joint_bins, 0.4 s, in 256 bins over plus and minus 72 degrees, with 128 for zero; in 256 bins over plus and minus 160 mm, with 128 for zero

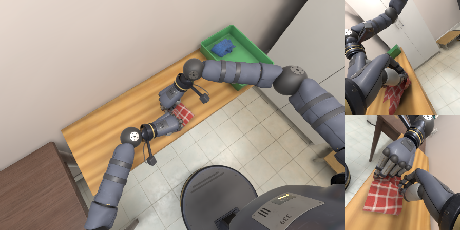R joints 75 13 -81 70 98 -62 -42, 556 68 55, 0 -2 -100, -5 100 -2, 0, tips 16 46 121, 24 57 125, 5 47 121, -10 43 56, -22 42 51. L joints 50 48 -66 97 123 -50 -72, 469 76 42, -1 -45 -89, 2 89 -45, 0, tips 17 -44 123, 16 -54 126, 5 -42 121, -10 -43 56, -22 -42 51. Torso joints 639. Base. Camera 303 191 751, 31 -16 -94, -48 -88 -1

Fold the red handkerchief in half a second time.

131 140 123 147 120 139 155 0 128 128 128 128 128 128 128 128 128 128 128 128 128 128 128 128 128 128 128 128 128 128 2 126 155 137 130 109 133 129 111 133 128 130 131 128 129 132 128 128 128 128
